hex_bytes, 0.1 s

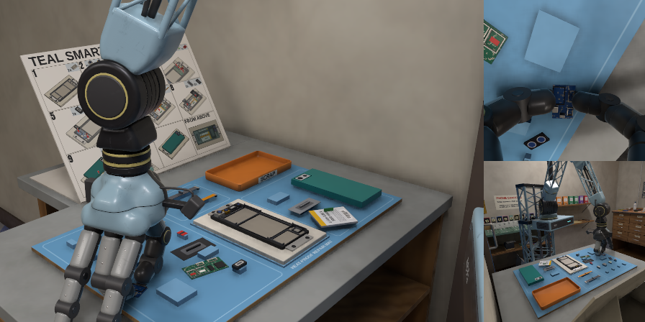R -149 432 619, -2 100 -4, -37 -4 -93, 16, tips 0 -21 158, 30 113 166, 0 18 160, -30 114 166. Camera 1308, 0 37 93, 100 0 0

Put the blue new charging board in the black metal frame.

8008017EC800800800FDD800800800800800800800800800800800800
